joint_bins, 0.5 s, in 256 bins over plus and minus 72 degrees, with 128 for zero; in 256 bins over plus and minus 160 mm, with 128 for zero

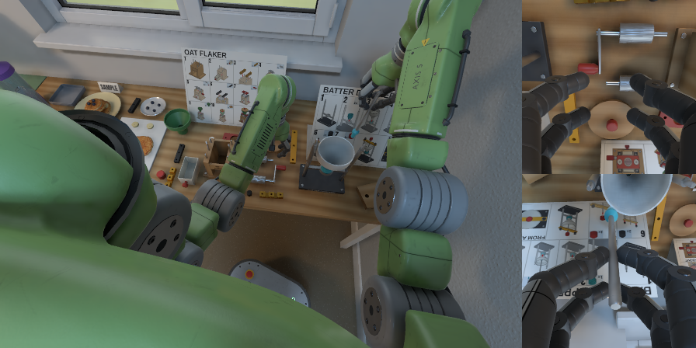R joints -17 29 68 27 122 146 29, 627 -24 1128, 20 7 -98, -34 94 0, 4, tips 19 -6 147, 18 14 147, -18 7 146, -18 -6 146. L joints 0 -9 58 65 117 151 47, 500 197 914, 0 0 -100, -34 94 0, 35, tips 18 26 147, 18 -26 147, -18 -25 147, -18 26 146. Torso joints 739. Base. Head 27 62. Camera 92 31 1566, 41 21 -88, 46 -89 0

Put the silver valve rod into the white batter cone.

121 110 142 135 122 134 130 0 128 128 128 128 128 128 128 128 128 128 128 128 128 128 128 128 128 128 128 72 128 128 128 128 128 128 128 128 128 128 128 128 128 128 128 128 128 128
